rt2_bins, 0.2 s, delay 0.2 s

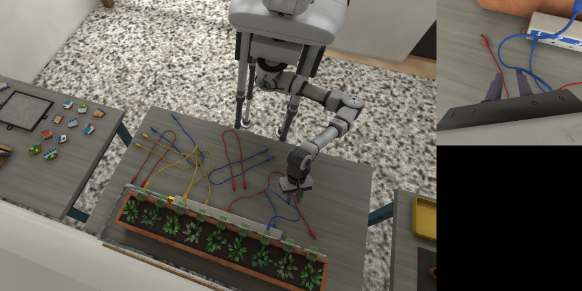R 725 238 109, 35 20 -91, 47 -88 -1, 29. Base. Camera 1095 82 1169, -43 -18 -89, -33 94 -3

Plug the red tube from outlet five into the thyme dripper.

0 138 149 112 129 127 137 187 128 128 128
